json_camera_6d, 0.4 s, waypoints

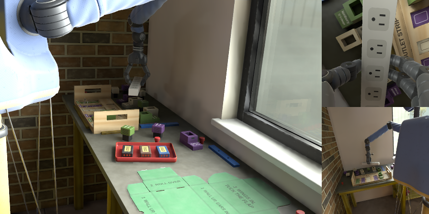R -142 -143 2102, -7 96 28, -100 -8 1, 44, tips 0 -34 176, 15 32 178, -15 32 178. Base. Camera 1518, 6 -96 -28
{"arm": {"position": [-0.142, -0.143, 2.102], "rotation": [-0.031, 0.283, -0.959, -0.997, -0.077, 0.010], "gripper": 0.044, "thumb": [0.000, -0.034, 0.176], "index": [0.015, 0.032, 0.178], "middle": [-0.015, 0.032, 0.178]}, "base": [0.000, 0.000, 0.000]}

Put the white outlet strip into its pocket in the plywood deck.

{"arm": {"position": [-0.150, -0.142, 2.097], "rotation": [0.270, 0.291, -0.918, -0.960, 0.007, -0.281], "gripper": 0.029, "thumb": [0.000, -0.005, 0.165], "index": [0.015, 0.010, 0.171], "middle": [-0.015, 0.009, 0.171]}, "base": [0.000, 0.000, 0.000]}
